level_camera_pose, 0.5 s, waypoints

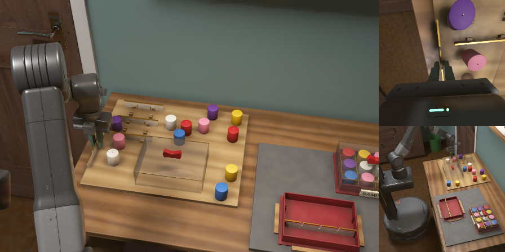R -287 1034 1029, 0 100 0, 99 0 -17, 13. Base. Camera 1066, 0 68 73, 100 -1 0
R428759507500600500599500483013 B500500500

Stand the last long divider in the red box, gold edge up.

R428757507500600500599500483000
